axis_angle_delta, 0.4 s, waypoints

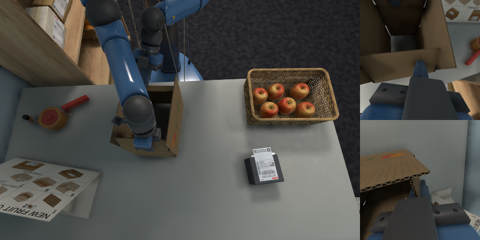R 681 -25 224, 26 -4 -97, 96 -12 26, 7. L 443 -46 240, 59 -26 -77, -40 -92 0, 0. Base. Camera 792 99 879, -30 -2 -95, 3 100 -3

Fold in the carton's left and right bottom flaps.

right position: -0.2 -0.1 -0.7; rotation: 0.94 -0.18 -0.28 0.5; gripper: 4.7
left position: 0.9 -0.1 -0.6; rotation: -0.29 -0.55 0.78 0.2
base: 0.0 0.0 0.0
